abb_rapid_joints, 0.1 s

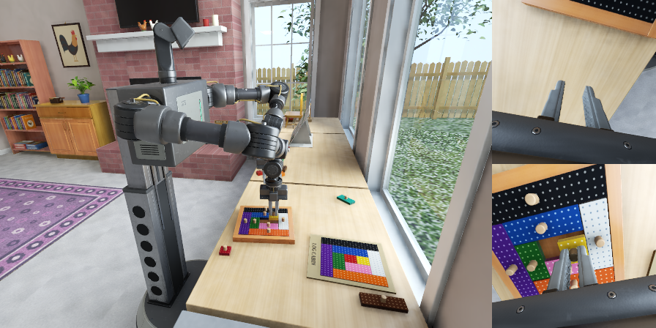R joints 81 -5 -112 85 -69 -8 83, 446 17 787, 0 0 -100, 99 13 0, 12. L joints 91 31 -121 125 -64 -17 97, 390 227 830, 1 0 -100, -99 -13 -1, 28. Torso joints 745. Base. Camera 580 -910 1382, -24 90 -37, 97 24 -4
T_ROB_R: MoveAbsJ [80.7,-4.9,-111.7,85.2,-68.6,-7.6,82.9], vmax, fine, tool0;
T_ROB_R: g_MoveTo 11.8;
T_ROB_L: MoveAbsJ [90.7,31.4,-121.0,124.5,-63.5,-16.6,96.6], vmax, fine, tool0;
T_ROB_L: g_MoveTo 27.8;
Set_torso [745.4];
Set_base [0.0,0.0,0.0];

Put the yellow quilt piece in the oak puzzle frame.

T_ROB_R: MoveAbsJ [79.8,-5.0,-112.3,84.1,-67.8,-8.2,82.0], vmax, fine, tool0;
T_ROB_R: g_MoveTo 0.0;
T_ROB_L: MoveAbsJ [90.6,32.3,-121.3,125.1,-63.6,-16.9,96.3], vmax, fine, tool0;
